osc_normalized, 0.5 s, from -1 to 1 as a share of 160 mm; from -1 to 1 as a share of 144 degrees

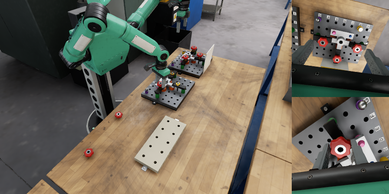R 526 35 109, 0 0 -100, -98 22 0, 44. L 386 453 285, 0 -1 -100, -18 98 0, 110. Base. Camera 1071 -683 824, -50 54 -67, 75 66 -4

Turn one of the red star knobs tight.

[-0.003, -0.001, -0.006, 0.000, 0.001, 0.043, -0.07, 0.000, 0.000, 0.000, 0.000, 0.000, 0.000, -1.00, 0.000, 0.000, 0.000]
